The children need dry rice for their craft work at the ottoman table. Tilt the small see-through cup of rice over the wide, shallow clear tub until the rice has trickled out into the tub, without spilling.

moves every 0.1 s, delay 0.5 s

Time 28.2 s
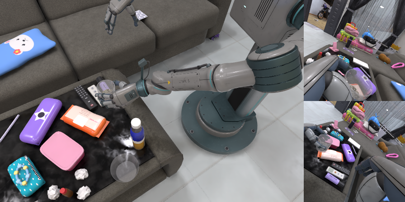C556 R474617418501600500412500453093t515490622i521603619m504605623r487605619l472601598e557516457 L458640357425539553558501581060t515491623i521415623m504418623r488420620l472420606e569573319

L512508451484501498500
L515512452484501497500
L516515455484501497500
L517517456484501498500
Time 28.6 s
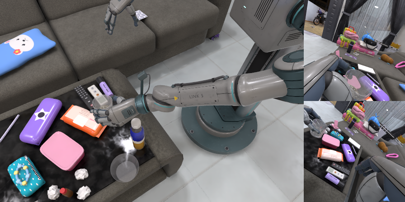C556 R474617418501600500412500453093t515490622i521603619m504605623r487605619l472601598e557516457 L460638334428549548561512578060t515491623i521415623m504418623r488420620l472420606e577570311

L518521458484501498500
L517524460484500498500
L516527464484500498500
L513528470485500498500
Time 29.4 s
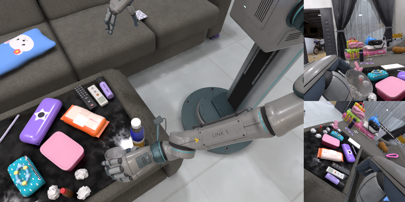C556 R474617418501600500412500453093t515490622i521603619m504605623r487605619l472601598e557516457 L473654295433571520565543563059t515491623i521415623m504418623r488420620l472420606e586576304

hold
hold
L500500500
hold
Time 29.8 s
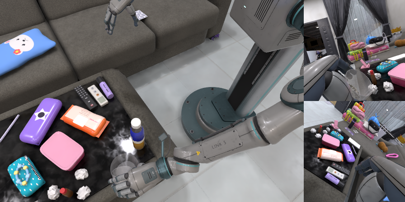C556 R474617418501600500412500453093t515490622i521603619m504605623r487605619l472601598e557516457 L476664286434575508566552555059t515491623i521415623m504418623r488420620l472420606e584582306

hold
hold
hold
L499505501492502499500
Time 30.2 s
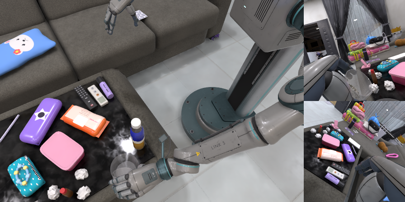C556 R474617418501600500412500453093t515490622i521603619m504605623r487605619l472601598e557516457 L476664286434575508566552555059t515491623i521415623m504418623r488420620l472420606e584582306

L498511502485504498500
L498512503482505498500e491508507
L498509503481505499500e493508506
L498506504481504499500e493506506
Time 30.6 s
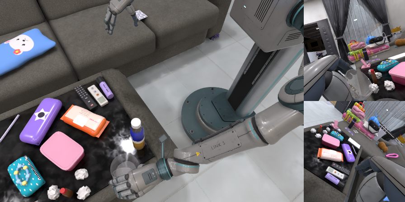C556 R474617418501600500412500453093t515490622i521603619m504605623r487605619l472601598e557516457 L476664286434575508566552555059t515491623i521415623m504418623r488420620l472420606e584582306

L498505505482504499500
L498504506482505500500
L498503507482505500500
L498500507483504500500
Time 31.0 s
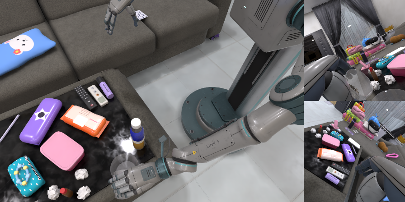C556 R474617418501600500412500453093t515490622i521603619m504605623r487605619l472601598e557516457 L476668287436577493570562536059t516491623i521415623m504419623r488420620l472420606e580585309

L499500506484504500500
L499500506486504501500
L499500505488503501500
L499499505489502500500t500485498i500508500m500505500l500501501
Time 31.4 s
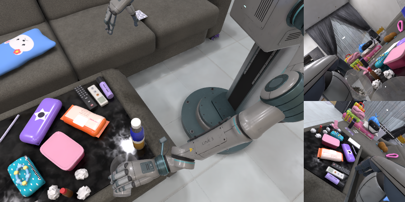C556 R474617418501600500412500453093t515490622i521603619m504605623r487605619l472601598e557515457 L475670289435573477572568513059t516491623i521415623m504419623r488420620l472420606e577587312

L500499504490502500500
L500499504491503501500
L500500504491503501500
L500500504491502501500t500485498i500507500m500506499l500501500
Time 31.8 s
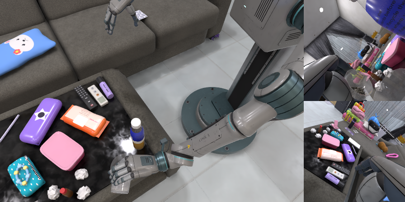C556 R474617418501600500412500453093t515490622i521603619m504605623r487605619l472601598e557515457 L474670291433565465571570494059t516491623i521415623m504419623r488420620l472420606e575587314

L500499503491502501500
L500499503491503501500
L500499504491503501500
L500500504491502501500
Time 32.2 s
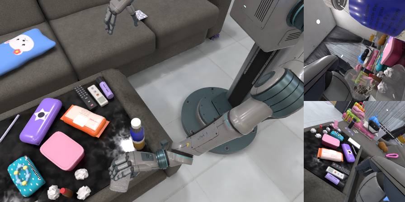C556 R474617418501600500412500453093t515490622i521603619m504605623r487605619l472601598e557515457 L474669293431559459570569481058t516491623i521417623m504418623r488420620l472421607e574588315

L500500504491502501500
L500500504491502502500
L500500504491502502500
L500501504490503501500
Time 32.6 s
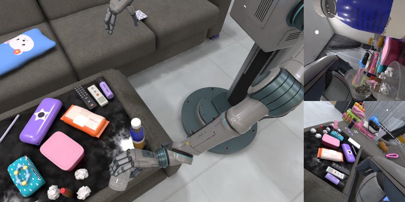C556 R474617418501600500412500453093t515490622i521603619m504605623r487605619l472601598e557515457 L474669294428552453568566469058t516491623i521417623m504418623r488420620l472422607e572589316

L500500504490503502500e500505502
L500501504489503502500e500508502
L501502504489503502500
hold
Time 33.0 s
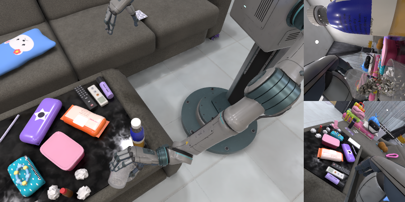C556 R474617418501600500412500453093t515490622i521603619m504605623r487605619l472601598e557515457 L474669296426543449565563458058t516491623i521417623m504418623r488420620l472422607e571591318

L500500501498500501500
hold
hold
hold
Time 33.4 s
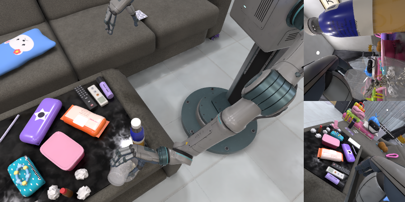C556 R474617418501600500412500453093t515490622i521603619m504605623r487605619l472601598e557515457 L474669297422532446561557445058t516491623i521417623m504418623r488420620l472422607e571593319

hold
hold
L500499497508498498500
L499498494515496497500
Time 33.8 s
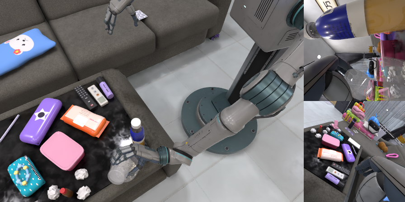C556 R474617418501600500412500453093t515490622i521603619m504605623r487605619l472601598e557516457 L474669298422531446561557444058t516491623i521417623m504418623r488420620l472422607e571594319

L499498492518496497500
L500499493519496497500
L500500492519495497500
L500501493518495497500
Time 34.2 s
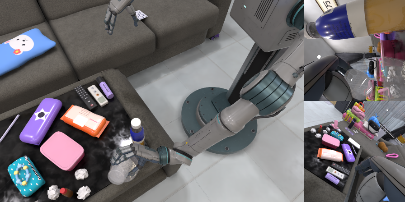C556 R474617418501600500412500453093t515490622i521603619m504605623r487605619l472601598e557516457 L474669297423534446562558448058t516491623i521417623m504418623r488420620l472422607e571593319

L500501493518495498500
L500500492518495499500
L501501492519496499500
L502501492519496499500
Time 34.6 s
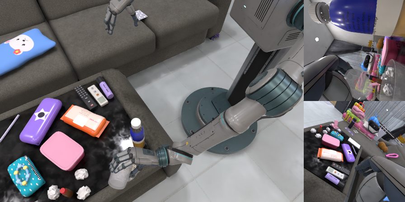C556 R474617418501600500412500453093t515490622i521603619m504605623r487605619l472601598e557516457 L474669294428552453568567470058t516491623i521417623m504418623r488420620l472422607e573589316

L502500492518495499500
L501499493518495499500e508499492
L502498493518495500500
L503497493518495500500
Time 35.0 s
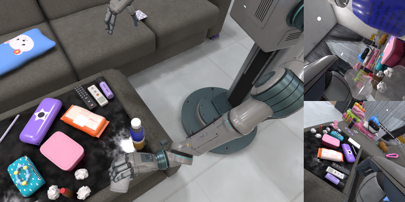C556 R474617418501600500412500453093t515490622i521603619m504605623r487605619l472601598e557516457 L474670291433566466571570494058t516491623i521417623m504418623r488420620l472422607e574587314

L502495494518496501500
L502494494519496501500
L503493494519495501500
L503490495518495501500
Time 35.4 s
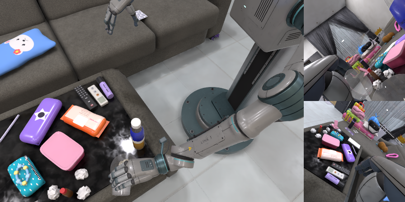C556 R474617418501600500412500453093t515490622i521603619m504605623r487605619l472601598e557516457 L475670288436574480572567519058t516491623i521417623m504418623r488420620l472422607e578586311

L501483500518496502500
L499476507518497502500
L493469518519498502500
L487466530519499503500
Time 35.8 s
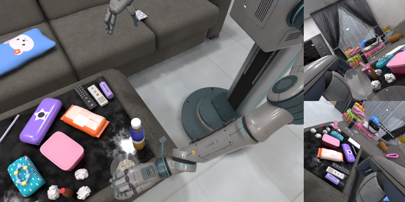C556 R474617418501600500412500453093t515490622i521603619m504605623r487605619l472601598e557516457 L476668286436577497569559542058t516491623i521417623m504418623r488420620l472422607e581584308

L483468538518500503500
L481472540517500502500
L480476543518499502500
L480480546518499502500
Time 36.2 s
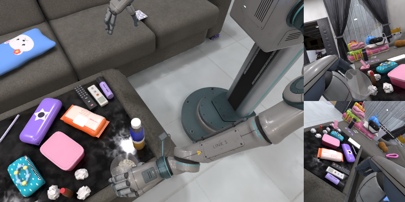C556 R474617418501600500412500453093t515490622i521603619m504605623r487605619l472601598e557516457 L475657290434573515565547560058t516491623i521417623m504418623r488420620l472422607e586578304

L481484548517499503500
L483487549517499503500
L485491551517499503500e485503511
L487495552516498503500e485505512
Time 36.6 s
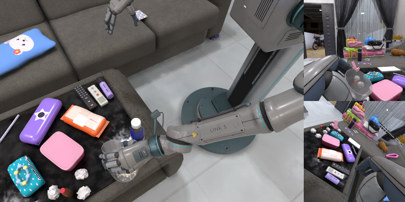C556 R474617418501600500412500453093t515490622i521603619m504605623r487605619l472601598e557516457 L467644308431564534563531571058t516491623i521417623m504418623r488420620l472422607e584571306

L491501553514498502500e483507514
L493506553512498502500
L497515552507498502500
L500523549503498501500
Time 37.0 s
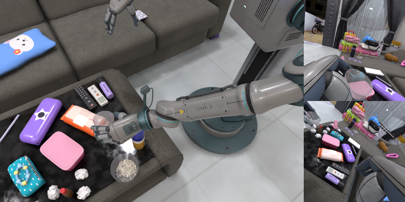C556 R474617418501600500412500453093t515490622i521603619m504605623r487605619l472601598e557516457 L460638331428550548561513578058t516491623i521417623m504418623r488420620l472422607e578570311

L502534542501498500500
L503541534500498500500
L505547526500498500500
L505549518
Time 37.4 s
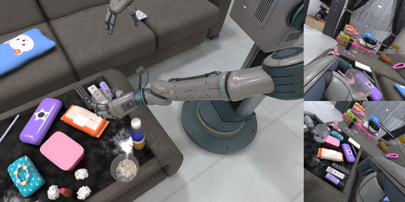C556 R474617418501600500412500453093t515490622i521603619m504605623r487605619l472601598e557516457 L457640354425539553558501581058t516491623i521417623m504418623r488420620l472422607e570574318

L504547511
L502541507
L501536504
L501529502
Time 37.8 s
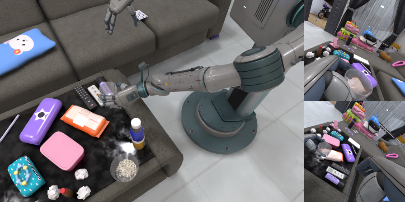C556 R474617418501600500412500453093t515490622i521603619m504605623r487605619l472601598e557516457 L458657369423539551556500583058t516491623i521417623m504418623r488420620l472422607e562585329

L501523500
L501517500
L500509500
L500503500
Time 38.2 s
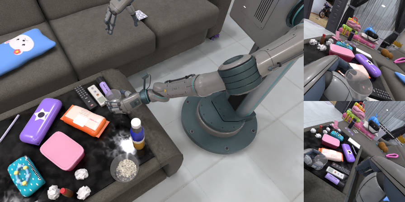C556 R474617418501600500412500453093t515490622i521603619m504605623r487605619l472601598e557516457 L460676373423539551556500583058t516491623i521417623m504418623r488420620l472422607e560599338

hold
hold
Lt499488498i500506500m500505499l500501500
Lt500496500i500502500m500502500r500501500l500501500
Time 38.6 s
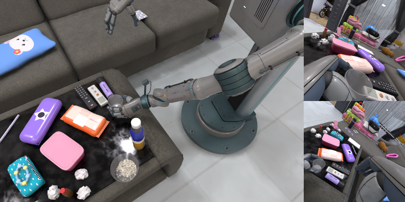C556 R474617418501600500412500453093t515490622i521603619m504605623r487605619l472601598e557516457 L460684373423539551556500583058t516491623i521417623m504418623r488420620l472422607e561605342

Lt500501500i500499500m500499500r500499500l500499500
Lt500503500i500497500m500497500r500497500l500497500
Lt500505500i500495500m500495500r500494500l500495499
Lt499512499i500487498m500486500r500486500l500481494
Lt499509499i500490498m500489500l500483494
Lt499504499i500495499r500491500l500489496
L501498499t499503499i500496499m500494499r500492500l500494497
L505491496t499508500i500493498m500490500r500492500l499494497
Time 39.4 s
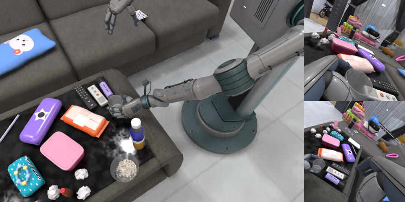C556 R474617418501600500412500453093t515490622i521603619m504605623r487605619l472601598e557516457 L460684373423539551555500583063t517493623i521414623m504416623r488418620l472421607e561605342

L511483492m500491500
L517475489r500497500e505476472
L520471487t500501500r500497500
L521468486
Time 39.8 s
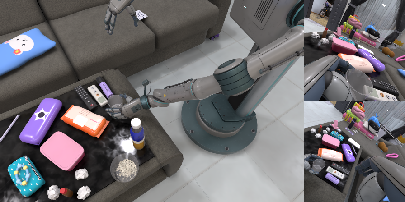C556 R474617418501600500412500453093t515490622i521603619m504605623r487605619l472601598e557516457 L460684373423539551555500583083t516502622i521404621m504404623r488405620l472404601e561605342

L522467486500500500500
L521470487
L518475489
L510485494
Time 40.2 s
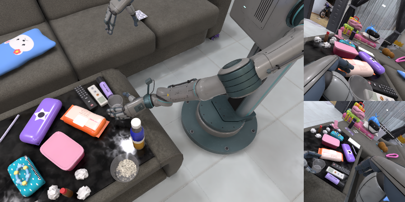C556 R474617418501600500412500453093t515490622i521603619m504605623r487605619l472601598e557516457 L466676369423539551555500583093t515510622i521397619m504395623r487397620l472398598e563595331

hold
hold
hold
L500500500
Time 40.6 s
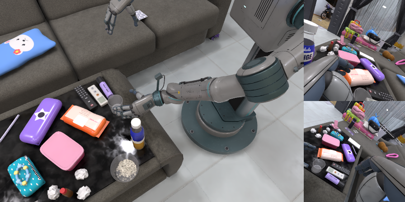C556 R474617418501600500412500453093t515490622i521603619m504605623r487605619l472601598e557516457 L475662363423539550555500584093t515510622i521397619m504395623r487395620l472398598e568582320

hold
hold
hold
hold
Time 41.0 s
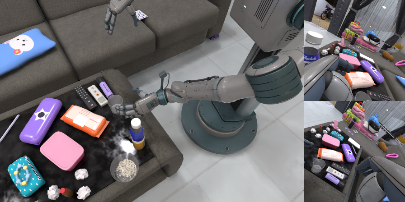C556 R474617418501600500412500453093t515490622i521603619m504605623r487605619l472601598e557516457 L476660362423539551555500583093t515510622i521397619m504395623r487395620l472398598e569581319

hold
hold
hold
hold
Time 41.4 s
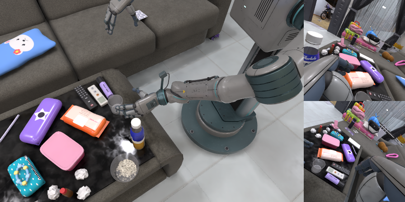C556 R474617418501600500412500453093t515490622i521603619m504605623r487605619l472601598e557516457 L476660362423539551555500583093t515510622i521397619m504395623r487395620l472398598e569581319

hold
hold
hold
hold
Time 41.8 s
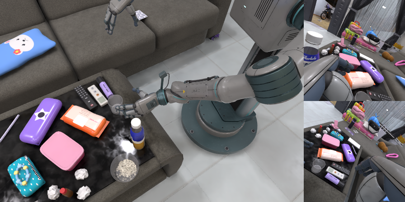C556 R474617418501600500412500453093t515490622i521603619m504605623r487605619l472601598e557516457 L476660362423539551555500583093t515510622i521397619m504395623r487395620l472398598e569581319

done
